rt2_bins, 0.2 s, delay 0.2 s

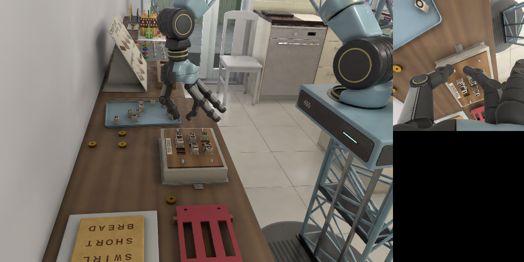R 536 -173 103, -11 6 -99, -86 49 12, 20, tips 0 -23 176, 30 123 158, 0 21 178, -30 119 162. Base. Camera 728 715 545, -23 -84 -48, -97 23 7

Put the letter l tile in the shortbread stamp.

0 130 87 125 128 129 98 220 128 128 128 128 128 128 128 128 128 128 129 127 128 128 128
